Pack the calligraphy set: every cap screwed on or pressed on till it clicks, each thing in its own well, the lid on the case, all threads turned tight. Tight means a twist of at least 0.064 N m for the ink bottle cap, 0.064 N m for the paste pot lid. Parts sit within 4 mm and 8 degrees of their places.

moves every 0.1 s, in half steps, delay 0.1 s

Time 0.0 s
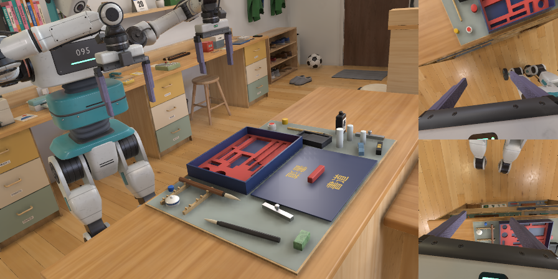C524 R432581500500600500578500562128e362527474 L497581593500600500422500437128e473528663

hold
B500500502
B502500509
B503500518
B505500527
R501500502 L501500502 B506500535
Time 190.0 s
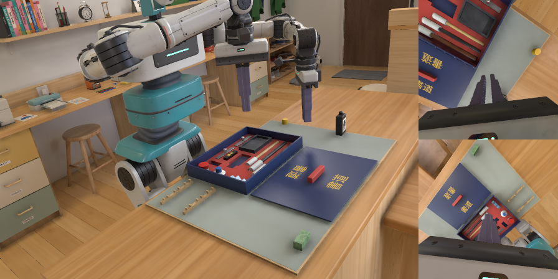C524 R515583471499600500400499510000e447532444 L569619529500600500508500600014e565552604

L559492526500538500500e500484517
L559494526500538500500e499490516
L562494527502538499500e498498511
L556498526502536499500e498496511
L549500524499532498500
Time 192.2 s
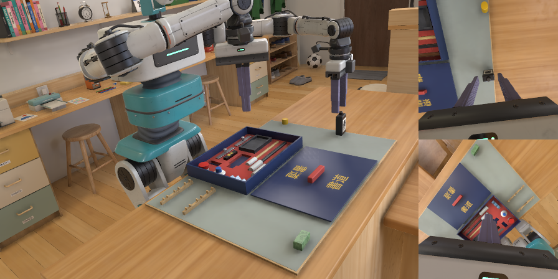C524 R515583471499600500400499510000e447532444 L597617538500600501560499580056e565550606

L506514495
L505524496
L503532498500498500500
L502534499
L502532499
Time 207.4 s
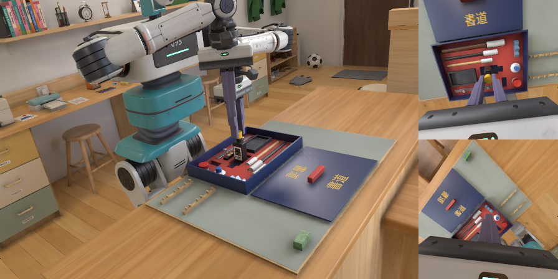C524 R505583465499600500400499510000e437533438 L508616505500600500436500423022e554555564

L498510501
L498508501
L500506500
hold
hold
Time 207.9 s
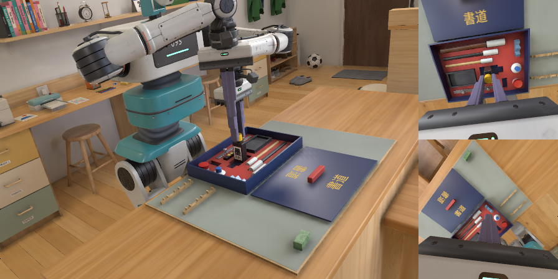C524 R505583465499600500400499510000e437533438 L508618505500600500436500423022e554557564

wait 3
L500504500
L500504500500506500500
L500506500500528500500
L502506499500554500500e500494500
L502506499500580500500
L500506500500598500500
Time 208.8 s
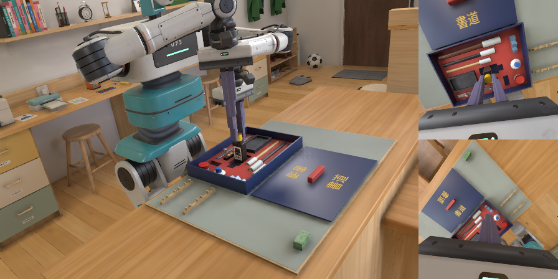C524 R505583465499600500400499510000e437533438 L508618505500600500421500438022e554556564

L500506500500604500500
L500506500500606500500
L500506500500608500500e503488500
L500506500500608500500
L500506500500608500500
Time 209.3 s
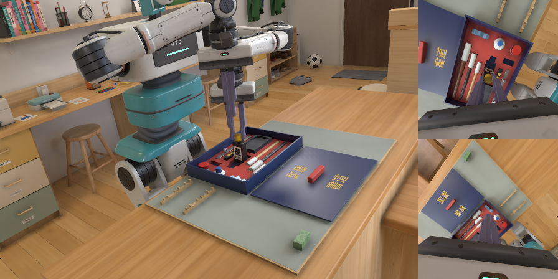C524 R505583465499600499400499510000e437533438 L508618505500600500404500529022e555554564

L500506500500608500500
R500500500 L500506500500606500500
L500506500500606500500
L500506500500608500500e500492500
L500506500500608500500
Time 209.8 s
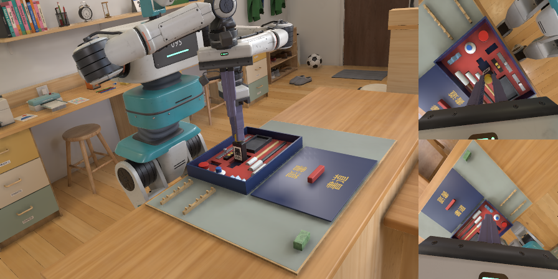C524 R505583465499600500400499510000e437533439 L508618505500600500473500596022e555553564

L500506500500608500500
L500506500500608500500
L500506500500606500500
L500506500500606500500
L500506500500608500500
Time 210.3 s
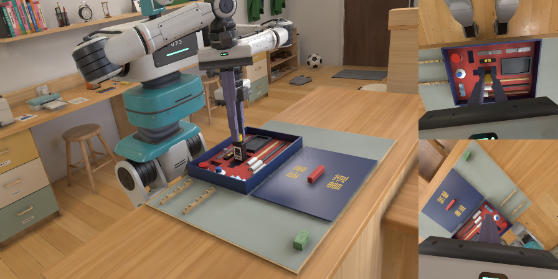C524 R505583465499600500400499510000e437533438 L508618505500600500567500574022e555552564

L500506500500608500500e500494500
L500506500500608500500
L500506500500604500500
L500506500500590500500
L500504500500570500500
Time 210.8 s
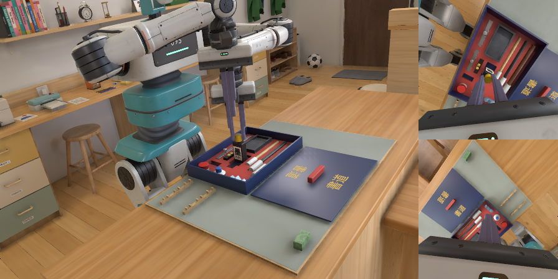C524 R505583465499600499400499510000e437533438 L508619505500600500599500484022e555551564

L500504500500540500500
L500502500
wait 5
L500502500500500500510
L500502500500500500507
hold
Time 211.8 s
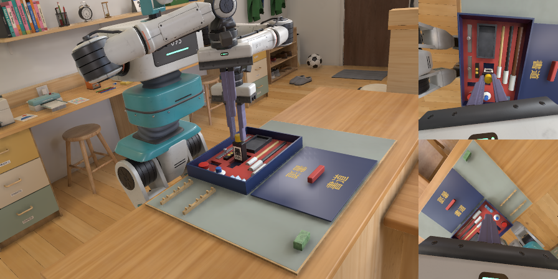C524 R505583465499600500400499510000e437533438 L508619505500600500588500453022e555550564

hold
L500500500
hold
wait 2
L500500500500486500500
L500500500500462500500
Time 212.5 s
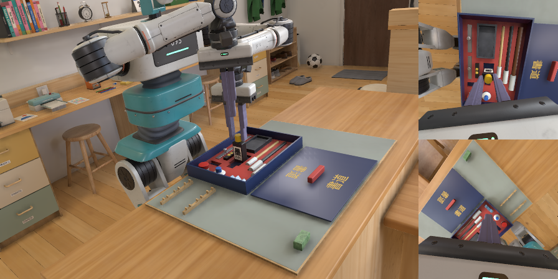C524 R505583465499600500400499510000e437533438 L508619505500600500588500453029e555551564

L500500500500438500500e499500498
L500500500500416500500
L500500500500404500500
L500502500500400500500e499500498
L500500500500400500500
